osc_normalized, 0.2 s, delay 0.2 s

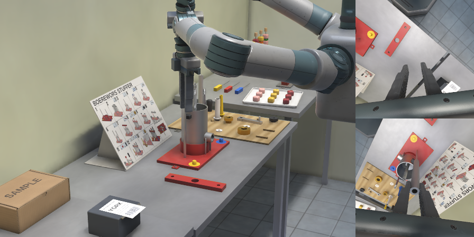R 628 68 415, 12 -23 -97, 88 48 0, 21. L 483 369 322, 0 0 -100, -71 70 0, 32. Camera -261 1982 884, 41 -85 -32, -90 -43 0

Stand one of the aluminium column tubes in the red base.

[0.001, -0.003, -0.158, 0.000, 0.000, 0.000, 1.00, 0.000, 0.000, 0.000, 0.000, 0.000, 0.000, 0.50]
